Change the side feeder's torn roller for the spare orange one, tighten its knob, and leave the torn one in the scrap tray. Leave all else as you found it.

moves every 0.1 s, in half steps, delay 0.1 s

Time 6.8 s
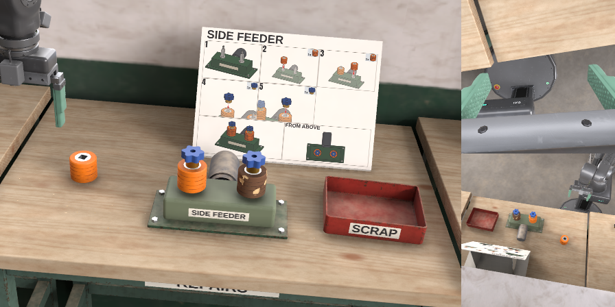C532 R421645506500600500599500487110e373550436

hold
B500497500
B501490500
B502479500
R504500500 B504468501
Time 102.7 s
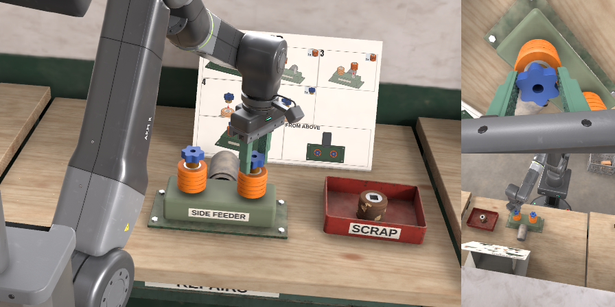C532 R522677529500600500434500425042e479562468

hold
hold
R498496499
R498482499
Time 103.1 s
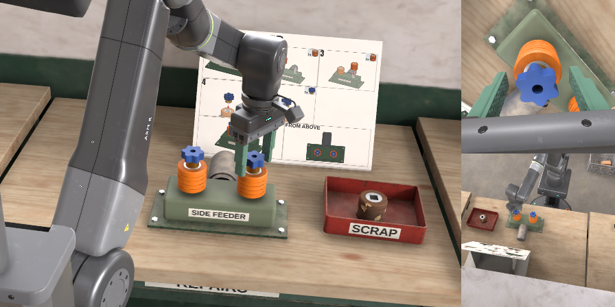C532 R523677528500600500433500425068e479562468

R499462497501500498540
R498438495500500500540
R498420493500500500520
R498418478
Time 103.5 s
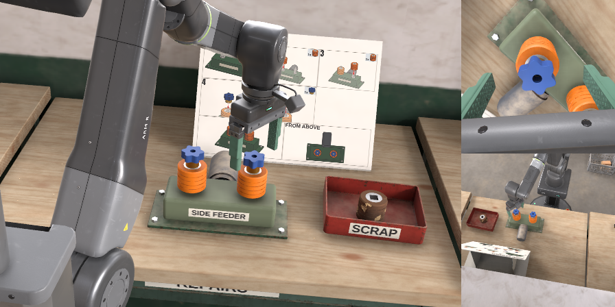C532 R522669528500600500433500426108e478560464

R497424463
R496440454
R496458454
R497474463
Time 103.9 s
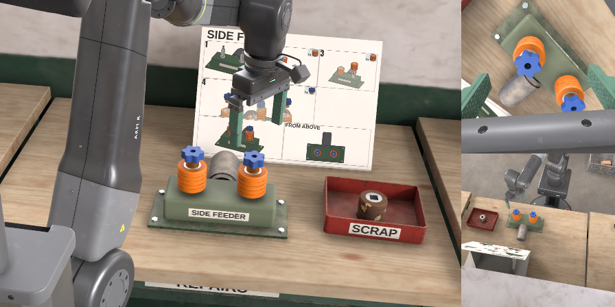C532 R522653522500600501433500425109e474555453

R497482475
R498492489
R500496496
hold
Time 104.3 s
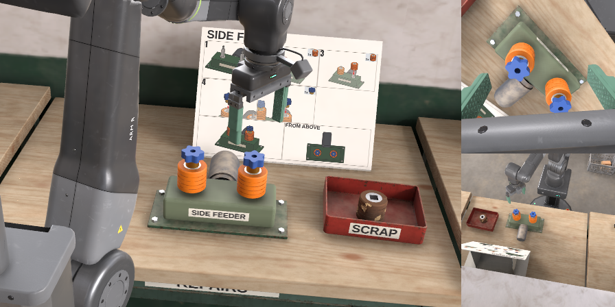C532 R522649516500600500433500426109e472553447

hold
hold
hold
hold
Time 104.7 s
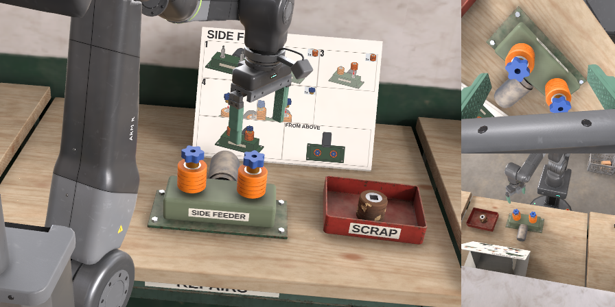C532 R522649516500600500433500425109e472553447

hold
hold
hold
hold
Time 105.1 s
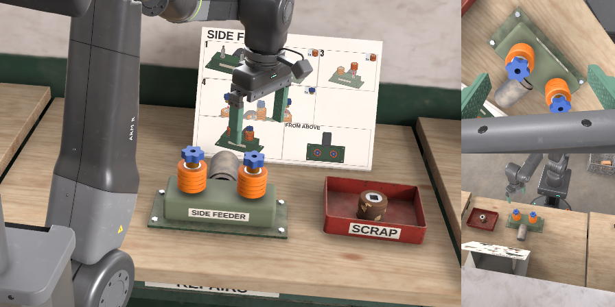C532 R522649516500600500433500425109e472553447

done
